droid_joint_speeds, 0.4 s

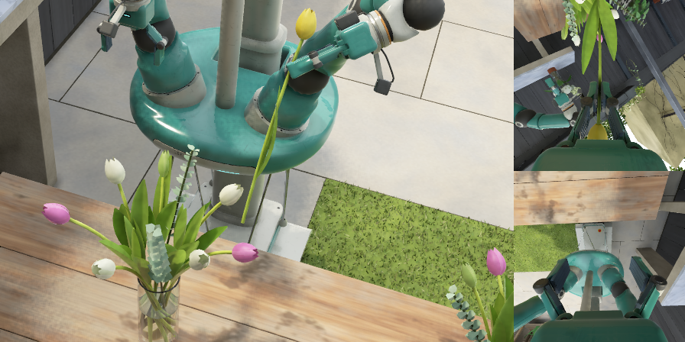R joints -35 26 51 -18 113 29, 430 -86 1232, 0 0 -100, 0 -100 0, 96. L joints 10 17 37 40 92 84, 522 255 1376, 52 -75 -41, 79 25 56, 5. Torso joints 500. Camera 1631 457 2230, -70 -16 -70, -30 95 9

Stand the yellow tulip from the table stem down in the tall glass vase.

[0.00, 0.00, 0.00, 0.00, 0.00, 0.00, 0.00, -0.26, -0.01, 0.10, -0.16, -0.64, 0.67, 0.94, 0.000]
